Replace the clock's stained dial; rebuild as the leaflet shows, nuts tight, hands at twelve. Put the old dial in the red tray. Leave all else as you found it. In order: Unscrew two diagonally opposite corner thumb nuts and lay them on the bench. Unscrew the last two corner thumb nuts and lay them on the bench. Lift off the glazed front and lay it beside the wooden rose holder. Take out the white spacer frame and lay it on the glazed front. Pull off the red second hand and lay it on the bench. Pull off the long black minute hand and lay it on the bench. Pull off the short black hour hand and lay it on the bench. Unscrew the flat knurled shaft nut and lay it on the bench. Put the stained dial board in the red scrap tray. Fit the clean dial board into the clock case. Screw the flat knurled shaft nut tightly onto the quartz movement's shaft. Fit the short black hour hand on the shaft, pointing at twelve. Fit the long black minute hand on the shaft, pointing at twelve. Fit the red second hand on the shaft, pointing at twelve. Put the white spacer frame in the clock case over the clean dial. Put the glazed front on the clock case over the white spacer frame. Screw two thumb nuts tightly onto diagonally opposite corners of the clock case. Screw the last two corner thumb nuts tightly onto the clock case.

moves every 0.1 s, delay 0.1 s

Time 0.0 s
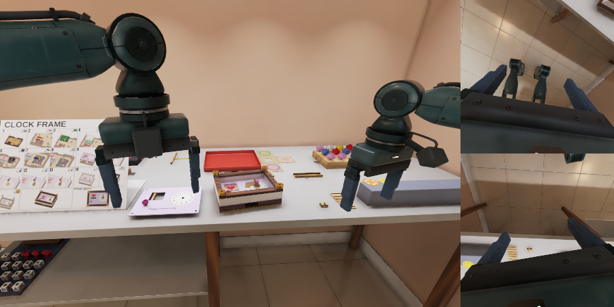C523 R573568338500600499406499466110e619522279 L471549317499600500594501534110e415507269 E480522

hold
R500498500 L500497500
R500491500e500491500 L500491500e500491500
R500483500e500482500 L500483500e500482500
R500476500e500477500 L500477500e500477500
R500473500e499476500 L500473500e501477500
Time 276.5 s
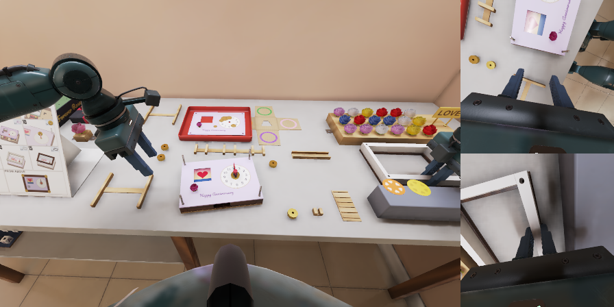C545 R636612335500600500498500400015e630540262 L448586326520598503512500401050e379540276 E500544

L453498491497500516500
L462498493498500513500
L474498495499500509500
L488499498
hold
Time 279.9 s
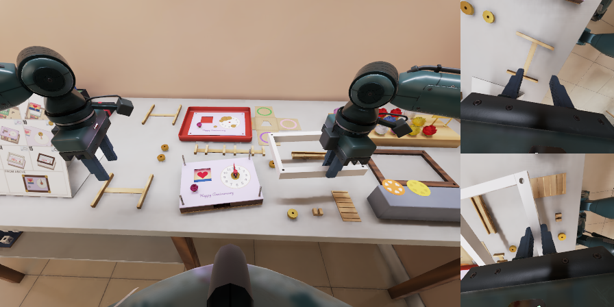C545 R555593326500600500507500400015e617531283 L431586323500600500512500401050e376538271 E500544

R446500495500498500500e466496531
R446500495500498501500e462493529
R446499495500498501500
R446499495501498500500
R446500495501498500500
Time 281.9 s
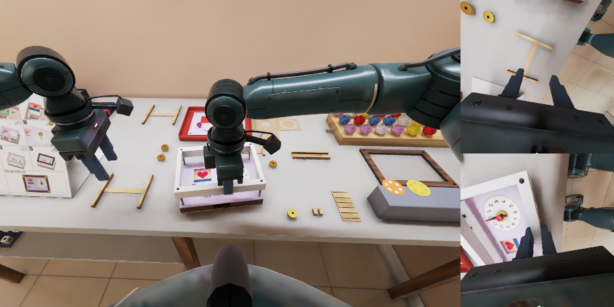C545 R498597316500600498514498401015e572531309 L431585323500600500512500401050e376538271 E500544

hold
R500505500
R500511500
R500514500
R500513500
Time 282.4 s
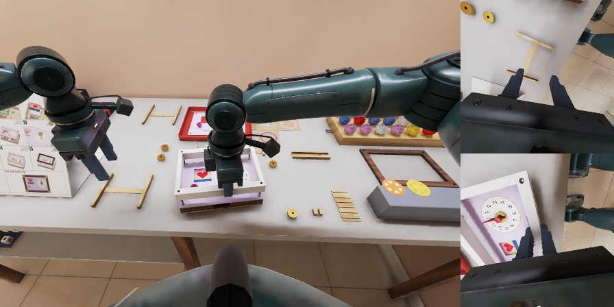C545 R498600316500600498514498401015e572532309 L431585323500600500512500401050e376538271 E500544

R500512500
R500511500
R500509500
R500506501
hold
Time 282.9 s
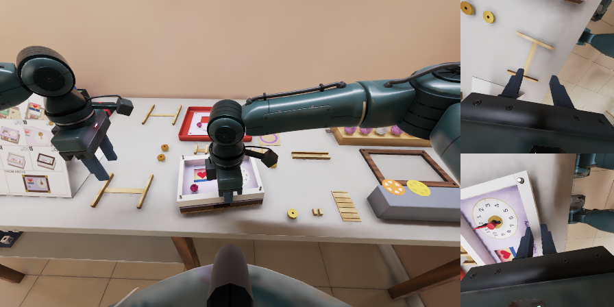C545 R498606316500600498514498401015e571536310 L431585323500600500512500401050e376538271 E500544

R500501500
hold
hold
R500501499
R500502500
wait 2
R500501500
R500501500499500500513
hold
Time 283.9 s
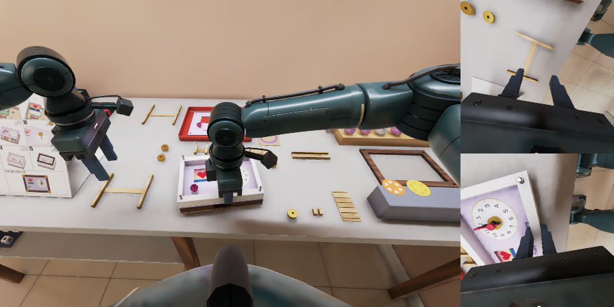C545 R498607316500600499514499401015e571536310 L431585323500600500512500401050e376538271 E500544

hold
hold
R500497499
R500485499
R503473500e503483498
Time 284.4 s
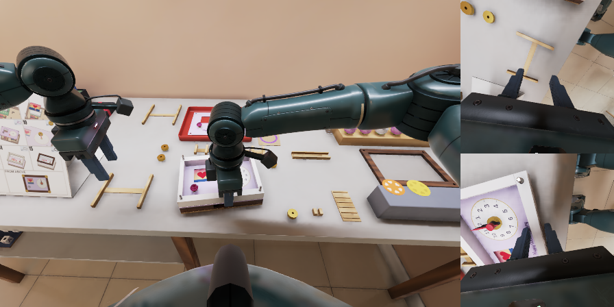C545 R498604316500600498514498401028e572535310 L431585323500600500512500401050e376538271 E500544

R517471503
R534477505500501500500
R548488506
R554496507500502500500
R557500507500502499500e548500477
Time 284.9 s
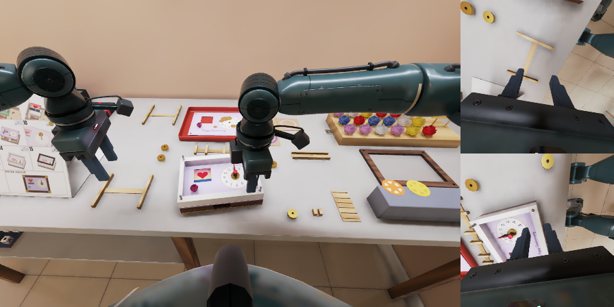C545 R516595319499600498512498401028e590531303 L431586323500600500512500401050e376538271 E500544

R557501507500502499500e544497474
R557500507
R557500508500502500500
R557500508
R556500507500502499500
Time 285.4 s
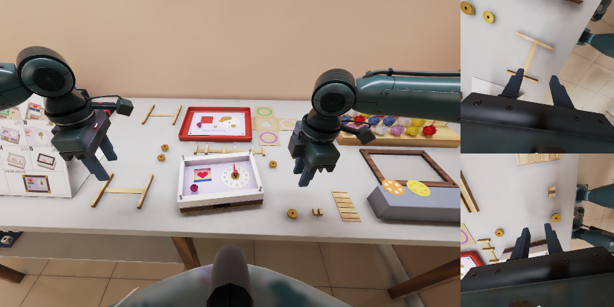C545 R544595323499600499509499400028e609531291 L431586323500600500512500401050e376538271 E500544

R556500507500502499500
R557500507500502500500e525504467
R557500508501502500500e522502467
R556500508501502499500e518503470
R556501507500502499500e514503474
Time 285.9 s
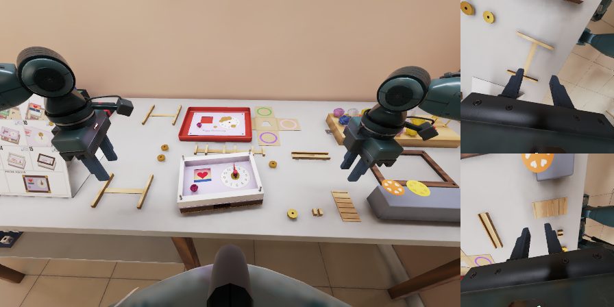C545 R577595328500600500505500400028e626534270 L431585323500600500512500401050e376538271 E500544

R557500507500502499500
R557500507500502500500
R556500507500502500500
R556500507500502499500
R556500508500502499500
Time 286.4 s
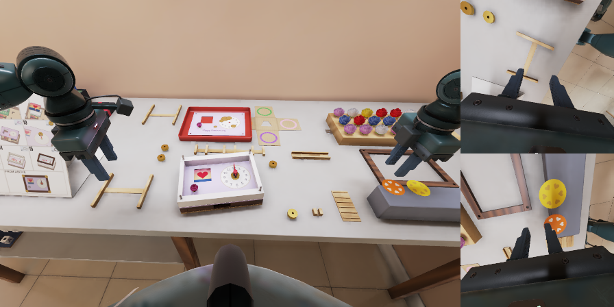C545 R605595332499600499502499400028e630536262 L431586323500600500512500401050e376538271 E500544

R556500508500502500500
R555502507500502500500
R547513506501502499500
R536525505e498503505
R520533503e498504506
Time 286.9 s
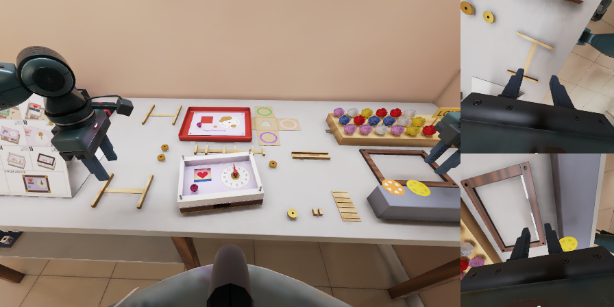C545 R632599336500600500498500400028e630538260 L431586323500600500512500401050e376538271 E500544

R506532502e498505506
R500520500
hold
hold
hold
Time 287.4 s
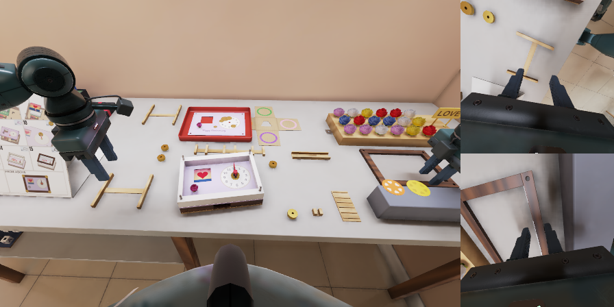C545 R636609336500600500498500400028e630539262 L431586323500600500512500401050e376538271 E500544

R500500501
hold
R500505499
R502512498500501500500
R502516497
R501514499
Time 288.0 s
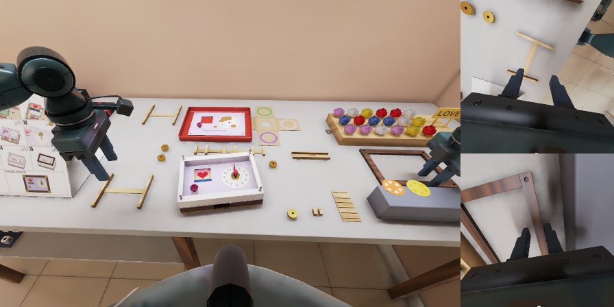C545 R636613336500600500497500400028e630541262 L431586323500600500512500401050e376538271 E500544

R500509500
R500504500
hold
R500500500500500500472
hold
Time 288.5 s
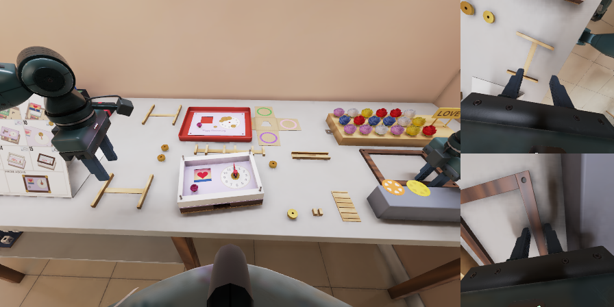C545 R636616335500600500497500400028e630541263 L431586323500600500512500401050e376538271 E500544

hold
hold
hold
hold
R500487500
R500472500
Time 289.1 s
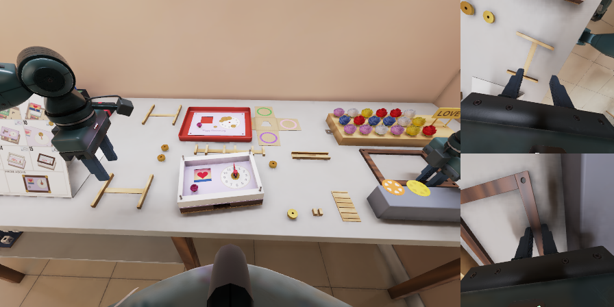C545 R636616335500600500497500400017e630541263 L431586323500600500512500401050e376538271 E500544

R499457500
R495452499
R478464498500499500500
R459481496
R448493495500498500500e500494498
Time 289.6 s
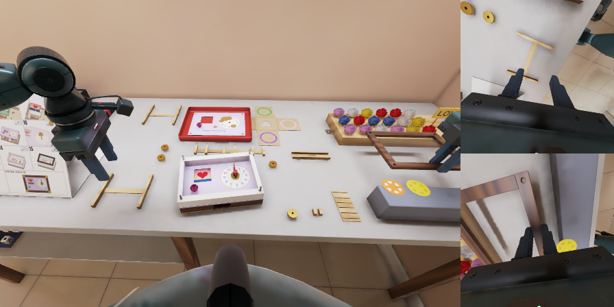C545 R627595334501600500498500400017e631537259 L431586323500600500512500401050e376538271 E500544

R445498495500498501500
R444500495500498501500
R445500495500498501500
R445500495500498501500
R444500495500498500500
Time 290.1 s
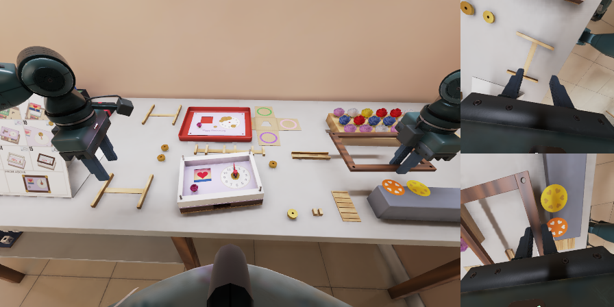C545 R598595331500600500502500400017e629536263 L431586323500600500512500401050e376538271 E500544

R444500495500498500500
R445500495500498501500e489494522
R445499495500498501500e486492525
R445499495500498500500e483493528
R445500495500498500500e480495530
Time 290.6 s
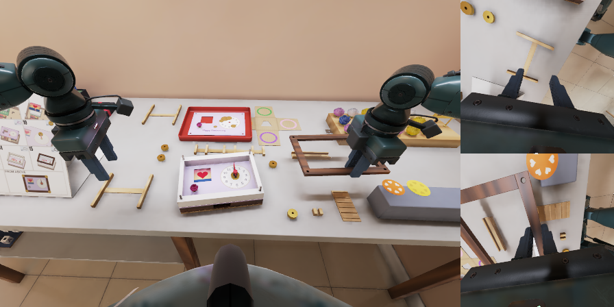C545 R568595328501600500505500400017e622533276 L431586323500600500512500401050e376538271 E500544

R444500495501498501500e476494531
R444499495501498501500
R445499494500498500500
R445500495500498500500
R445500495500498501500
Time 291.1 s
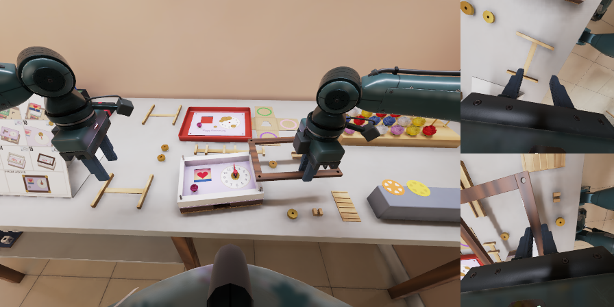C545 R541595325501600500508500400017e610531290 L431586323500600500512500401050e376538271 E500544

R445499495500498501500e461497527
R445500495500498501500e457495525
R446500495501498501500
R448500495501498500500
R456501496
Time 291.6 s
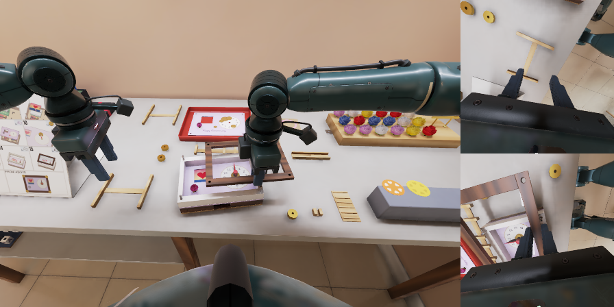C545 R512595321500600500512500401017e587530304 L431586323500600500512500401050e376538271 E500544

R467503496500499501500
R482502498500499501500
hold
hold
hold
